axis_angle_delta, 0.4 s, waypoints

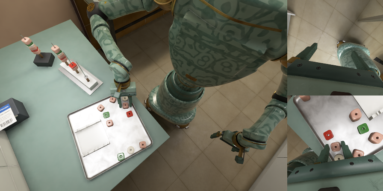R 445 -204 783, 33 27 -90, 62 -78 0, 38. L 305 323 674, 0 0 -100, 0 -100 0, 110. Base. Camera 606 -28 1413, -37 -19 -91, -54 84 5

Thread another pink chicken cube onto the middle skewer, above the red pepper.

right position: 0.0 0.0 -0.8; rotation: -0.21 -0.98 -0.07 0.1
left position: 0.0 0.0 0.0
base: 0.0 0.0 0.0
